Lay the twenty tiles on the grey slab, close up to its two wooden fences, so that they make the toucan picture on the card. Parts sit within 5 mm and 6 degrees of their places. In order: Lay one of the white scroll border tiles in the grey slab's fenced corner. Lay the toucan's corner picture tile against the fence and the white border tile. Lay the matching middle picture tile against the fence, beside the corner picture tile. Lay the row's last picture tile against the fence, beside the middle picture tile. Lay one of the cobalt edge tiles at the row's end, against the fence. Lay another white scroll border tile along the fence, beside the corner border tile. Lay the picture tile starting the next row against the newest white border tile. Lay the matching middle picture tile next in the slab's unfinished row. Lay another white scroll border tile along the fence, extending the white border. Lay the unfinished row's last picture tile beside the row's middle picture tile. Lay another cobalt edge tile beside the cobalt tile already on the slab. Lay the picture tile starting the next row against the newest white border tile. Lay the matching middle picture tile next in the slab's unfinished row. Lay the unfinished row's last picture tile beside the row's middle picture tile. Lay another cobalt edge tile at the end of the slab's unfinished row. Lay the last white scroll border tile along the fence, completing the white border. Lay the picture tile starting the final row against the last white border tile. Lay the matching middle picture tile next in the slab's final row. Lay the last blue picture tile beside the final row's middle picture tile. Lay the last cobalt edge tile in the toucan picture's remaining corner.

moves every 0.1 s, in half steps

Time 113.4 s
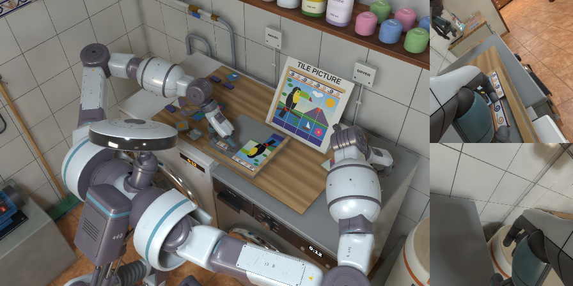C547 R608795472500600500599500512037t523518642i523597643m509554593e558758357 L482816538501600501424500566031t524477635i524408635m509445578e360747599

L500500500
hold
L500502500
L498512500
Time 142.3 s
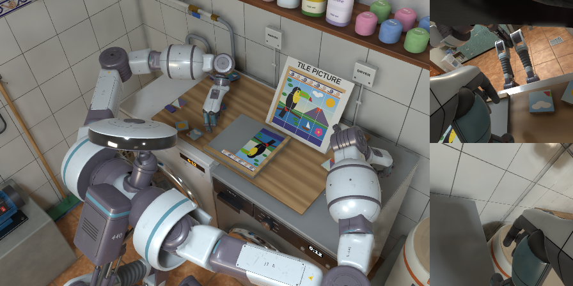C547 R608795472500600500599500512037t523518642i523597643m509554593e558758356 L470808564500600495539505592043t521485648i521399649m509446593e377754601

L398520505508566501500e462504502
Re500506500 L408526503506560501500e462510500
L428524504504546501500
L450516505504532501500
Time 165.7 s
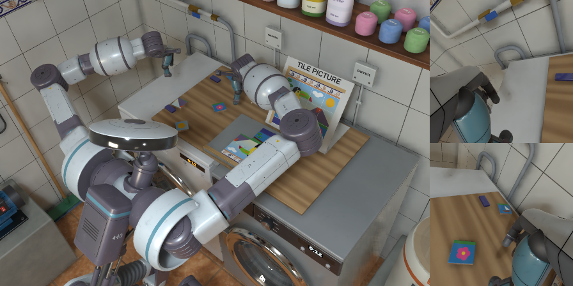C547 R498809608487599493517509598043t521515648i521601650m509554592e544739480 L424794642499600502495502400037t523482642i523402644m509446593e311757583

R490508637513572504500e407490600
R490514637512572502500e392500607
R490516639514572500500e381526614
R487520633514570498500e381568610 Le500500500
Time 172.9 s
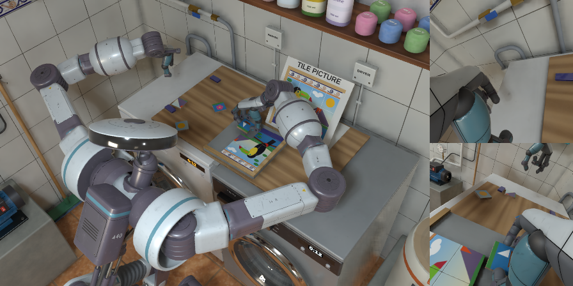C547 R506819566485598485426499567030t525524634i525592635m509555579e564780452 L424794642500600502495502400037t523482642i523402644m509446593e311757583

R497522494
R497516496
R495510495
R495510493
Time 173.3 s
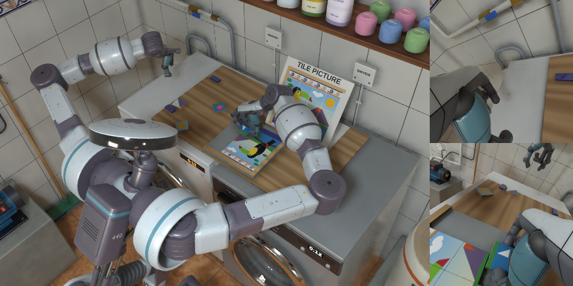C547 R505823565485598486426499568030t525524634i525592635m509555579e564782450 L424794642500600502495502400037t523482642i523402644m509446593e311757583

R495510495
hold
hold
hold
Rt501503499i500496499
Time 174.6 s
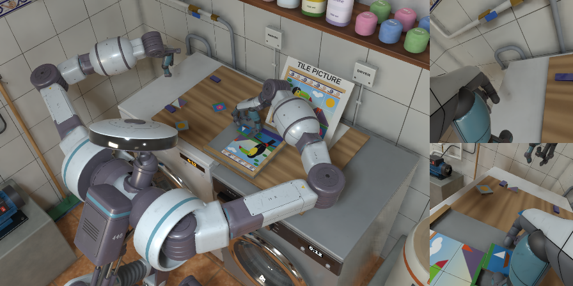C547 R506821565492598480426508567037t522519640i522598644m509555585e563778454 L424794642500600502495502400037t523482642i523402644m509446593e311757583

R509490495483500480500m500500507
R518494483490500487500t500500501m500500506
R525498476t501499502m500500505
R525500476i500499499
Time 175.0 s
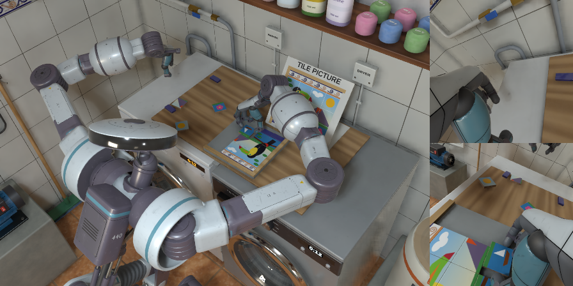C547 R510820562499596474427517567038t522519642i522598645m509555592e563773455 L424794642500600502495502400037t523482642i523402644m509446593e311757583

R519500481
R512500486e506494485
R507500491
R505500495
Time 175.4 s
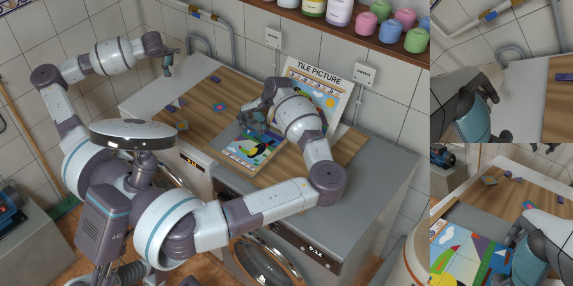C547 R512819559499596474427517567038t522518643i522598644m509555592e564773452 L423794642500600502495502400037t523482642i523402644m509446593e311757583

hold
hold
hold
R495498505t499497505i499498505
R489492510t499498505i499498506
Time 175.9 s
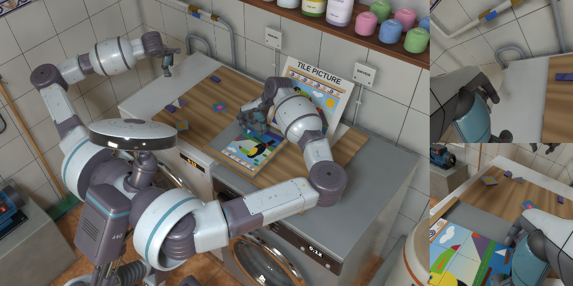C547 R512819559498596474427517567039t522517644i522598645m509555592e564773452 L424794642500600502495502400037t523482642i523402644m509446593e311757583

R488474512i499501507
R488460514i499503503
R481464535504500497500i500503500
R470484561508500497500e477486552
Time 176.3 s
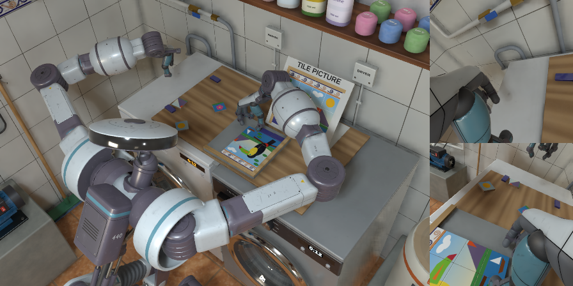C547 R510814562499596474427517567041t521516648i521600651m509555592e562770456 L424794642500600502495502400037t523482642i523402644m509446593e311757583

R459490593512500496500t500498501e466486572
R453484610514500496500i500500499e456484585
R449480621518500495500e448486590
R449482621517500493500e442486589
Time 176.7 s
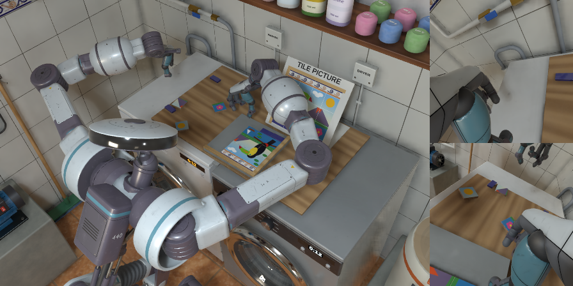C547 R501811584501598482428513568043t522515649i521601650m509555592e554767473 L424794642500600502495502400037t523482642i523402644m509446593e311757583

R447486621517500493500e436490590
R447492621519502493500e434492586
R447498623520502495500e431496581
R449500623519502493500e425496580
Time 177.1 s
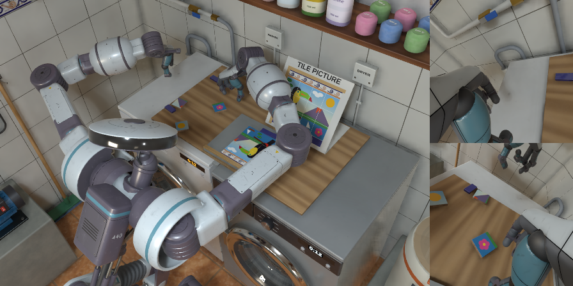C547 R491809609505600493429509570043t522514649i521601649m509555592e541765490 L424794642500600502495502400037t523482642i523402644m509446593e311757583

R449506623519502493500e418500579
R449510623519502493500e412502575
R449516621519502493500e404506577
R449520619519502493500e396510576
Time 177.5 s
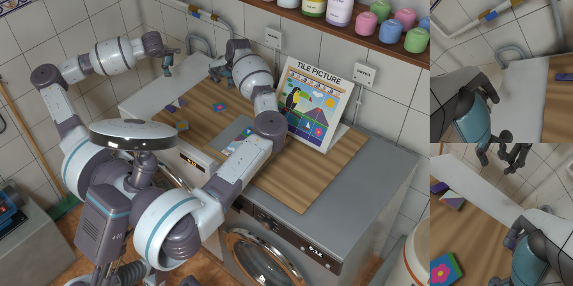C547 R482810633509600503430504571043t522514649i521601649m509555592e522766507 L424794642500600502495502400037t523482642i523402644m509446593e311757583

R452524612517502493500e390514566
R458524599515502494500e391512558
R468524573513502494500e415510543
R479520550
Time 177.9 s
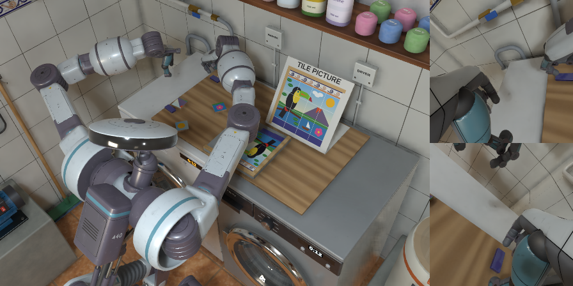C547 R473815653512599512430500572043t522515649i521601649m509555592e500768520 L423794642500600502495502400037t523482642i523402644m509446593e311757583

R492512525508500497500
hold
hold
hold
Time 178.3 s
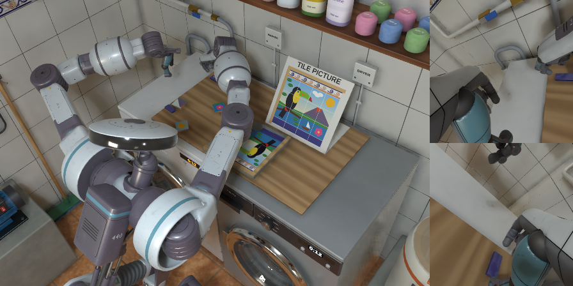C547 R473816656513598515430499572043t522515649i521601649m509555592e497769521 L424794642500600502495502400037t523482642i523402644m509446593e311757583

R500500502
hold
hold
R503516508500500498500
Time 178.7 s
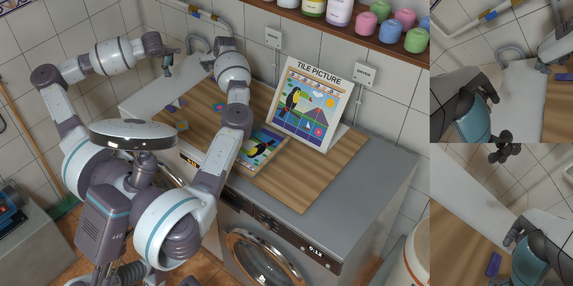C547 R472816657513598515430499572043t522515649i521601649m509555592e496769521 L424794642500600502495502400037t523482642i523402644m509446593e311757583

R506530515
R504538516500500498500
R503532510
R502526502
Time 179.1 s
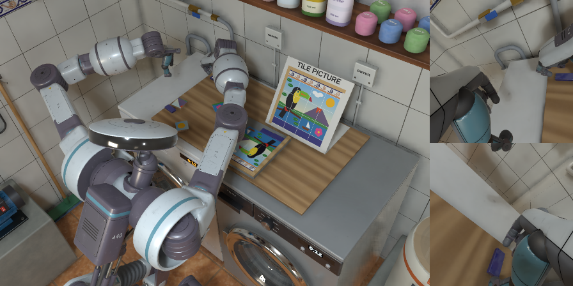C547 R473822659514598515430499572043t522515649i521601649m509555592e491772523 L423794642500600502495502400037t523482642i523402644m509446593e311757583

R504520499
R502512500
Rt499500500
hold
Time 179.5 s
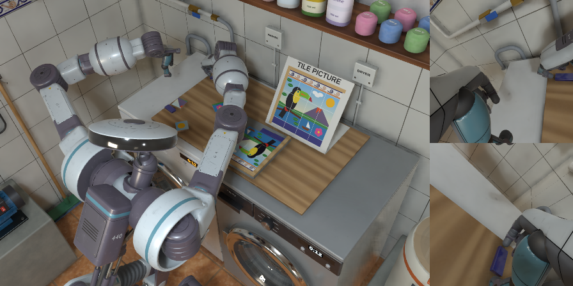C547 R474824659515598515430500572042t521515648i521601649m509555592e491773523 L423793641500600502495502400037t523482642i523402644m509446593e311757583

hold
hold
R503520504t501503494i501497494
R503530504t502505491i502495492
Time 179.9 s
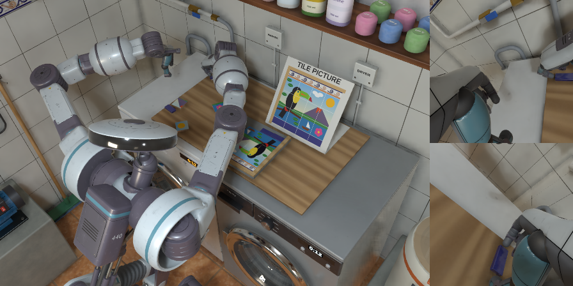C547 R474825659516598514431501572040t521516645i522598646m509555592e490773523 L424793641500600502495502400037t523482642i523402644m509446593e311757583

R501538506t502505491i502495492
R497538507t503506492i502496492
R499538504t503505493i502495494
R498536502t502505496i501493497
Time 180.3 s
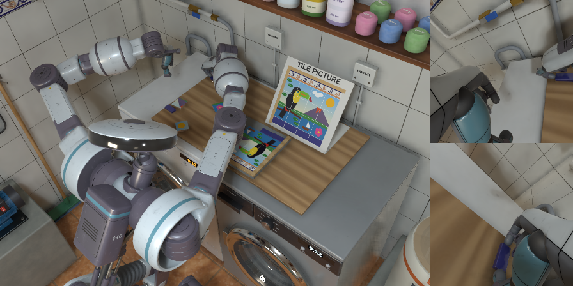C547 R475827659515598515431499572033t522522635i524596636m509555592e490775524 L424793641500600502495502400037t523482642i523402644m509446593e311757583

R498532502t501501500i500497500
R498528500t501504502i501492500m500500499
Rt501510501i502486498m500499496
Rt502516499i503481495
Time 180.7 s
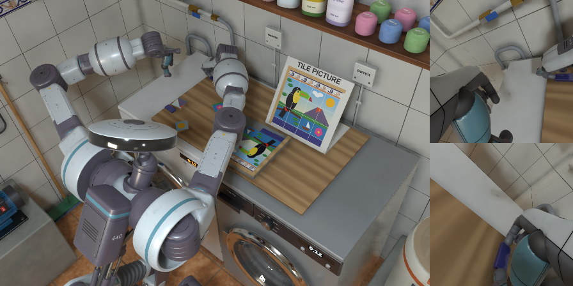C547 R474828660514598515431499572030t522524634i524593634m509554590e489775524 L423793641500600502495502400037t523482642i523402644m509446593e311757583

Ri503482496m500500496
R500518502t503514498i502485496m500500496
R500502502t503512499i502487497m500500496
R500486502t503510499i502488498m500500496
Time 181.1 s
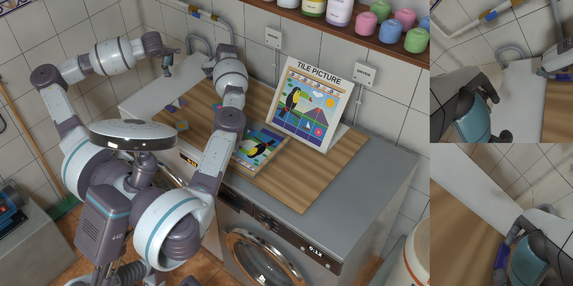C547 R474828660515598515430500572029t523524634i525592634m509554585e489775524 L424794642500600502495502400037t523482642i523402644m509446593e311757583

R498474500t502509499i501490498m500500496
R495464497m500500496e513476494
R495458493t500509499i501491498m500500497
R501458482m500501497
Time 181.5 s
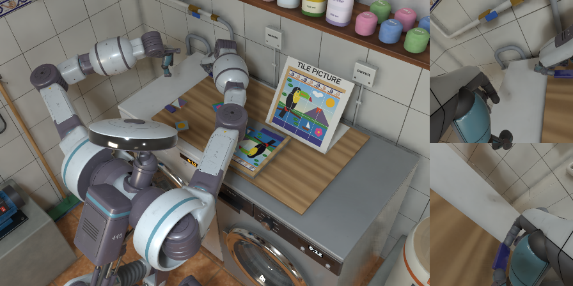C547 R473820659515598515430500572030t523523635i524592635m509554580e491771523 L424794642500600502495502400037t523482642i523402644m509446593e311757583

R517464461t500508498i501492498
R535470434500498500500m500501499
R548470410e641490427
R553472393500496502500e641488417
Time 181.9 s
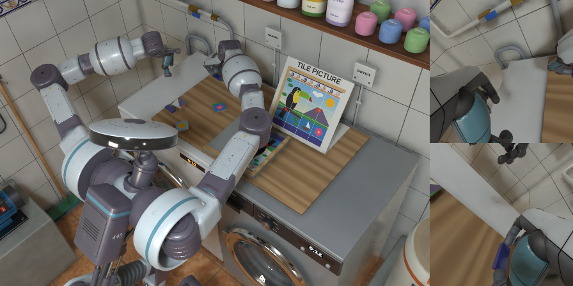C547 R480815645516597516430500571031t523523635i524592635m509555579e512769513 L424794642500600502495502400037t523482642i523402644m509446593e311757583

R554478387e630490410
R552484387498496502500e616496406
R553490389e600498411
R555494389e592502408
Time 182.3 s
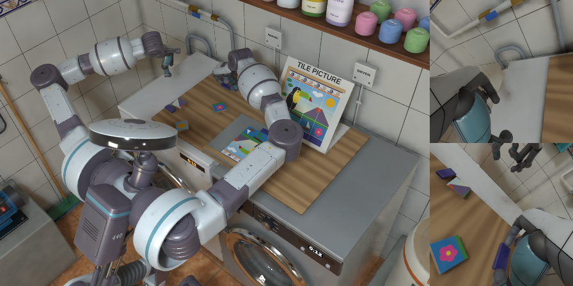C547 R490812623515597517428499570031t523523635i524592635m509555579e537767495 L424794642500600502495502400037t523482642i523402644m509446593e311757583

R555498389496496503500e585504403
R555504389e578508400
R555508389498496500500e570508401
R555512389498496500500e566512395
